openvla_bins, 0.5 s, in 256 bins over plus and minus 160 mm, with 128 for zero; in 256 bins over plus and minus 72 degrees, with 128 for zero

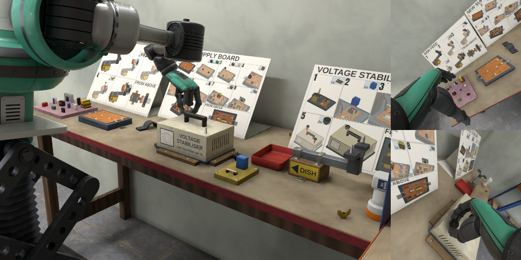R -26 -65 1328, -1 95 33, 90 15 -40, 21, tips 15 29 125, 24 64 125, 6 65 126, -10 41 66, -21 39 60. L -544 -279 1481, -1 95 32, -64 24 -73, 96, tips 15 12 123, 21 -106 124, 4 -106 125, -13 -107 122, -28 -104 102. Base. Camera 1192, 1 -95 -32

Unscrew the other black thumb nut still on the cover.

128 128 128 129 28 94 8 129 135 126 128 125 128 127 125 127 128 128 125 129 127 125 128 128 128 128 128 128 255 128 128 128 128 128 128 128 128 128 128 128 128 128 128 128 128 128 128
